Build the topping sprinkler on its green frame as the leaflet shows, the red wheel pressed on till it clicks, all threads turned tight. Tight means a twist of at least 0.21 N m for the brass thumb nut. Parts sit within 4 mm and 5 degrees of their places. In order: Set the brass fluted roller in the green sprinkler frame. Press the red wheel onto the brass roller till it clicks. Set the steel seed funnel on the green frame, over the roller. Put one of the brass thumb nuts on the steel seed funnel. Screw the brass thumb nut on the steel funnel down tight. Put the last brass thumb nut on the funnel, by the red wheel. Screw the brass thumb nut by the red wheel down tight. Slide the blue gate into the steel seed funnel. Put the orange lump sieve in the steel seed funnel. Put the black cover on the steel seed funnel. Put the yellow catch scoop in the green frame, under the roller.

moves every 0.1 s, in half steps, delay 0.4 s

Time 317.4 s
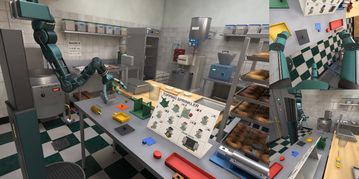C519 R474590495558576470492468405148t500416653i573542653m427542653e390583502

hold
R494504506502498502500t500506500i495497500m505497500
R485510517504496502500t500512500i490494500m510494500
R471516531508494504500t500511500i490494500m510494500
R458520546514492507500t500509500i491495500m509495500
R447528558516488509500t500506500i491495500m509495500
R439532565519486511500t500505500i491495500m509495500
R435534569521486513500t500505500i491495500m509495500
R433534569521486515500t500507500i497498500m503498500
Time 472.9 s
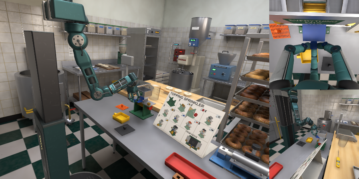C519 R506619535517597518526513404012t500481652i514508652m494503651e442588487

hold
R500500500
hold
hold
R504500502502500498500
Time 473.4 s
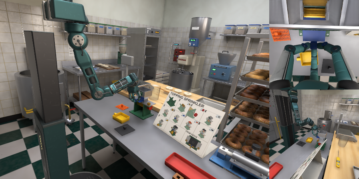C519 R508619537519596519526514404012t500481652i514508652m494503651e443588487

R508500508i488493493m506496496
R511502512504500496500t500510496m505496497
R513502513506500494500t500509496i489494494m504497497
R513502511508500492500
R513500511511500487500i490494495m504497498
R510502510515500483500t500508496m504497498
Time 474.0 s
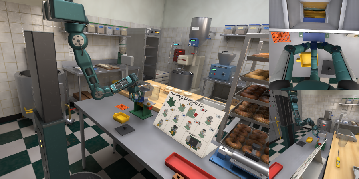C519 R509619539521596521526515405012t500481652i515508652m494503651e443588487

R510502510517500481500m504497498
R508502508515500483500m503497498
R506504508511500487500t500506497i493496496m502498499
Rt500502499i497498499m501499500
R502500502502500498500t500499500i501500500m499500500
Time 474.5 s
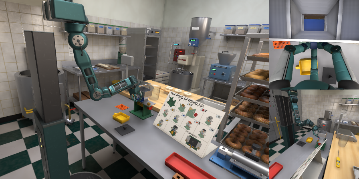C519 R512620542531590530528521406012t500480652i515509652m494504651e441588486

Rt500499500i501501500m499501500
Rt500498500i502501500m498501500
Rt500498500i502501500m497501500
Rt500496500i504502500m496502501
Ri503501500m496502501
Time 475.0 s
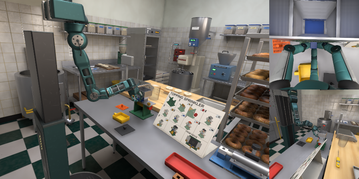C519 R513620543537586536530525408015t500479652i516509652m493504651e437590484

Rt500499500m497502500
Rt500502500m496502500
Rt500503500m498501500
hold
hold
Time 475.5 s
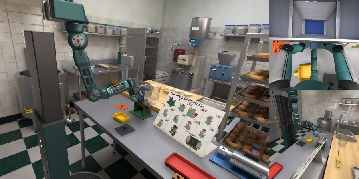C519 R514620543537586536530525408023t500475652i519511652m489506651e437590484

hold
R494496494
R485492489
R471490489500500502500m497502500
R458492494498498504500t500501500m495503501
R442498509494498510500m495503501
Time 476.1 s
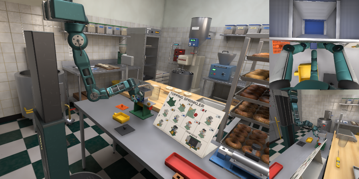C519 R513619543537586536530525408023t500477652i519511652m487508651e436590484

R433506527493498514500
R430520549491498518500
R435534569489498521500t500499500m499501500
R440542581487498523500
R444546585483502525500
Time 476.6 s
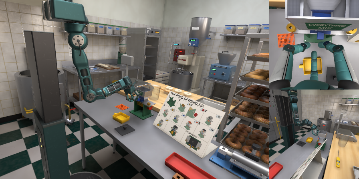C519 R500619544531589533529524408027t500478652i520511652m482510652e430591483

R448546582481506525500
R453544578479506525500
R467542570479508525500
R481538559481508523500
R496530546485506521500
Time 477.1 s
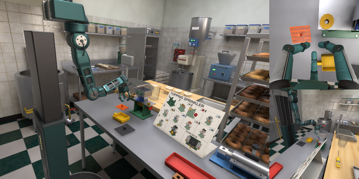C519 R483630564511598519524516404028t500478652i520511652m481511652e434589492

R508522536489504517500
R511516524492502510500
R511510514494500506500
R506504506498500504500
hold
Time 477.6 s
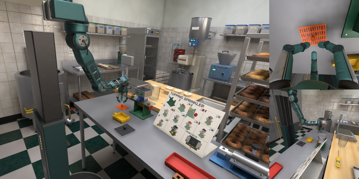C519 R479640579491600502516503401028t500478652i520511652m481511652e444581509

hold
R498508498
R498518498
R498528500
R498534500
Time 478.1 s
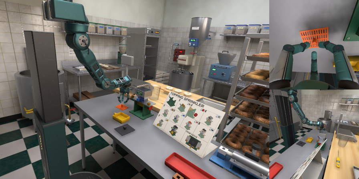C519 R480641581488599500515501401028t500478652i520511652m481511652e448579513

R498530500
R498522498
R498512498
hold
R500500500
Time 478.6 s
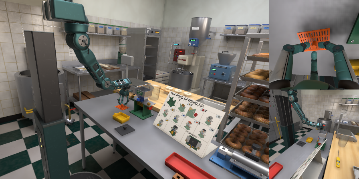C519 R479648581488599500515501401028t500478652i520511652m481511652e448578513

Rt500502500i498499500m502499500
Rt500504500i496498500m504498500
hold
Rt500504500i496498500m504498500
Rt500504500i496498500m504498500
Rt500504500i496498500m504498500
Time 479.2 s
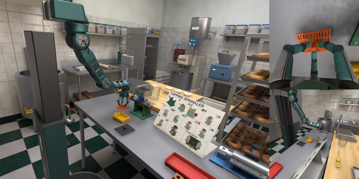C519 R479650580488599500515502401025t500479652i518511652m482510652e448578513

Rt500504500i496497500m504498500
Rt500504500i495497500m504498500
Rt500502499i496498498m504498498
Rt500508496i488493493m512493493
Rt500514492i482489487m519489487
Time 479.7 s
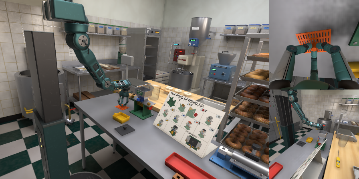C519 R479650580488599500515502401014t500485652i513508653m487507653e448578513

Rt500515492i481489487m520489487
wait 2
R500486500
R502470502500502500500
R506450504500502504500
R510432504502502508500
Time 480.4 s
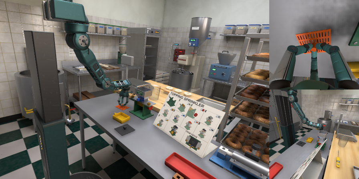C519 R479650580488599500515502401010t500486652i511507652m489507652e448578513

R520410507505502512500
R526398507507502514500
R534388506509502516500
R538388502511502518500
R544386498513502515500
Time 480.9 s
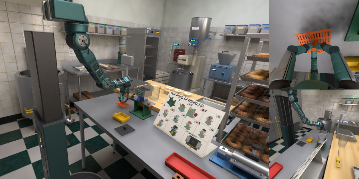C519 R480639581486599501514503401010t500486652i511507652m489507652e448578513

R544388492511502512500
R547394480508502506500
R553402470504504502500
R558420457500506498500
R568438447496506492500
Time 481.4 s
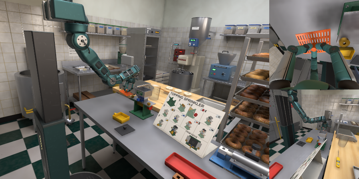C519 R490607582471595512511515402010t500486652i511507652m489507652e462569516

R575466437489506486500
R579490432485506485500
R573510437485506485500
R564520445485504485500
R548522458487502487500
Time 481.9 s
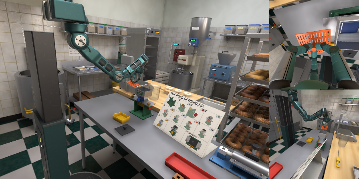C519 R507584571475596514507516402010t500486652i511507652m489507652e474561513

R533518471492502490500
R515510485496500494500
R504502496498500498500
R500500500
hold
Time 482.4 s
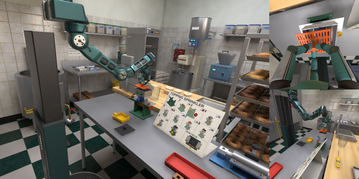C519 R524588556487599502504503400010t500486652i511507652m489507652e479558509

Ri482489488m518488488
Ri482489488m518488488
R500504500i482489488m518488488
R500510500500500498500i482489488m518488488
R500522498i482489488m518488488
R500534500i482489488m518488488
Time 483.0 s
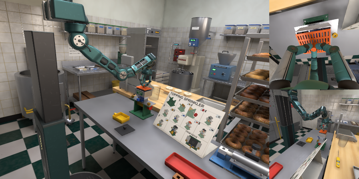C519 R525589555489599501504502400010t500486652i511507652m489507652e479558509

R502540500i482489488m518488488
R500540500i482489488m518488488
R500534500i482489488m518488488
R500526500i482489488m518488488
R500518500i482489488m518488488
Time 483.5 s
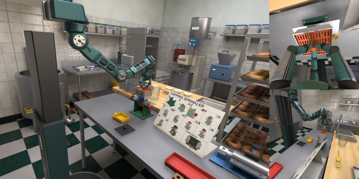C519 R526596555490599501504501400010t500486652i511507652m489507652e477561508

R500512498i482489488m518488488
R500506498t500507497i491494495m509494495
R500502500t500499500i499500500m501500500
Ri501500500m499500500
Rt500498500i501501500m499501500
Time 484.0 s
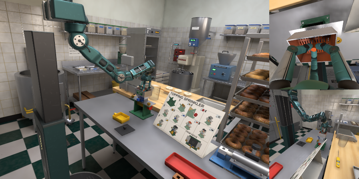C519 R526603554490599501504501400010t500486652i511507652m489507652e476563507

Ri502501499m498501499
Rt500498500
Rt500498500i502501500m498501500
Ri502501500m498501500
hold
Rt500499500i502501500m498501500
hold
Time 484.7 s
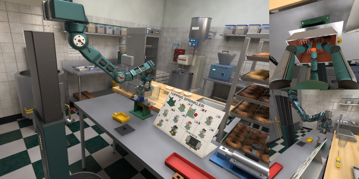C519 R526603555490599501504501400018t500482652i515509652m485509652e476563507

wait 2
R500490500
R500476498
R502464490502502496500
R503458480502506494500t500496500i503502500m497502500
R504458466502512492500t500493500i506504500m494504500
R506462450501518488500
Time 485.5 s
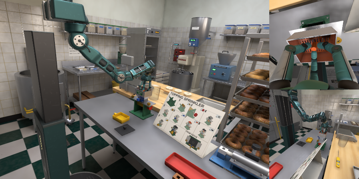C519 R526600554490599501504501400022t500481652i517510652m483510652e476562507

R503474434503526482500
R498488420505534480500
R492506414507538478500
R488524414507540478500
R484544417507544482500
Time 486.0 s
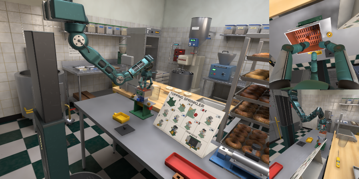C519 R527590543501600504490504401035t500474652i522513652m478513652e473568501

R478560421505544484500
R473574427503544488500
R467582433502542494500
R459586440500540500500
R453586444498538504500
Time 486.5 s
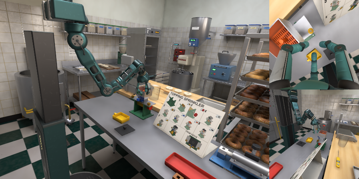C519 R524599520522597507454516413036t500474652i523513652m477513652e452584487

R448582446496538508500
R444578446498536510500
R437572445498534510500
R433566443496534510500
R438558449496530510500
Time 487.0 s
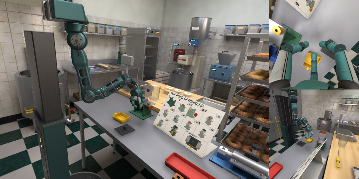C519 R514619505523597499427517433036t500474652i523513652m477513652e431591480

R446548454498524508500
R458534464498518506500
R471522475498512504500
R485512487498506502500
hold
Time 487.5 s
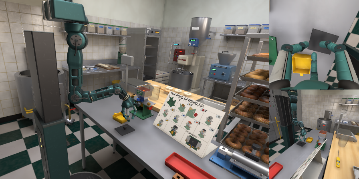C519 R496638489512599492409508460036t500474652i523513652m477513652e409591476

hold
hold
hold
R500508500
R500516500
R500526498498500500500
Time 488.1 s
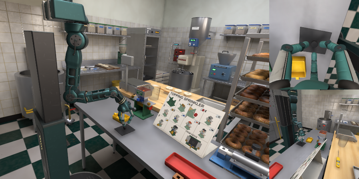C519 R492642485509599490406505466036t500474652i523513652m477513652e405591475

R500532498
R500530498
R500520498
R500510498
hold
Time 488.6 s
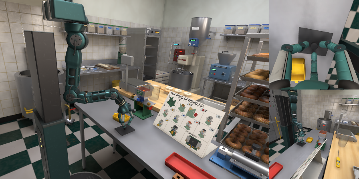C519 R492647485509599489406505465036t500474652i523513652m477513652e405591475

hold
Rt500502500i498499500m501499500
Rt500504500i497498500m503498500
hold
Rt500504500i497498500m503498500
Rt500504500i497498500m503498500
Rt500504500i497498500m503498500
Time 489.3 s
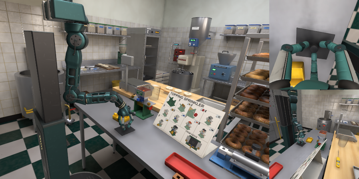C519 R492650485509599489406505465035t500474652i523513652m477513652e405591475

Rt500504500i496498500m503498500
Rt500499500m501499500
Ri499499500m499500500
Rt500506498i493496497m507496497
Rt500513494i486492492m515491492
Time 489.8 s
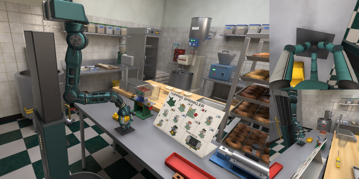C519 R492650485509599489406505465024t500481652i518510652m482511652e405591475

hold
Rt500511495
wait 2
R502488502
R504474504500498500500
R513460511500494500500
R521446519502488500500
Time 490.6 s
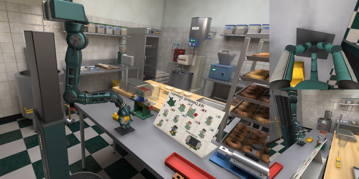C519 R492650485509599489406505465020t500482652i515509652m483510652e405591475

R535434530502480500500t500512495i486492492m516491492
R548426540500472502500t500514494i484491491m518490491
R558422543498464502500t500515493i482490490m520489489
R564418545498460500500i482490489
R564414543498458498500
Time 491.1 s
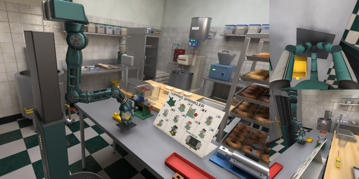C519 R497638489511599491410506457020t500482652i515509651m483510652e410592476

R560412539498458498500m520489488
R554408538500458498500
R546404538502458498500
R536404540504456500500
R528410547504454500500
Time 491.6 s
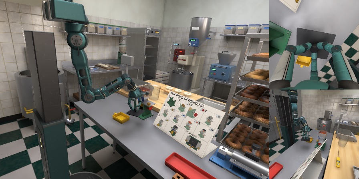C519 R512617500514599493429505430019t500483652i515509651m483510652e430591480

R523420557504450500500
R517434569502446500500
R514454581502446500500
R512472592500448500500
R510492600498448502500i482491490m520490488
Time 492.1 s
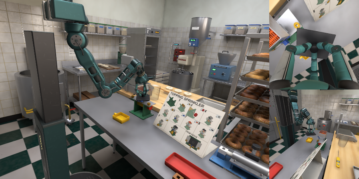C519 R523590514517599502469507405019t500483652i515509651m483510652e461580486

R507506604498452502500
R502516596498458500500t500515492i482491490m520490488
R498518584500464500500i482491490m520490488
R497516564500474500500i482491490m520490488
R496512542500484500500i482491490m520490488
